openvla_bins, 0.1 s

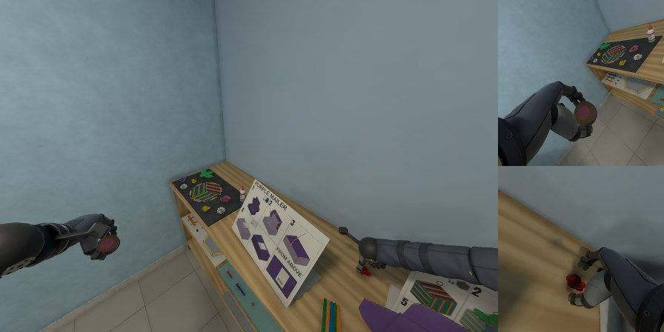R 473 406 682, 0 88 48, 85 -25 46, 58, tips 15 10 124, 24 83 126, 6 83 126, -10 40 66, -21 39 60. L -387 209 449, -5 78 62, 29 61 -74, 47, tips 15 -15 124, 23 -77 126, 6 -76 125, -10 -41 60, -22 -41 55. Base. Camera 726, 0 -88 -48

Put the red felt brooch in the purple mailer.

128 132 131 128 128 128 154 128 128 128 128 128 128 128 128 128 128 128 128 128 128 128 128 128 128 128 128 128 86 128 128 128 128 128 128 128 128 128 128 128 128 128 128 128 128 128 128
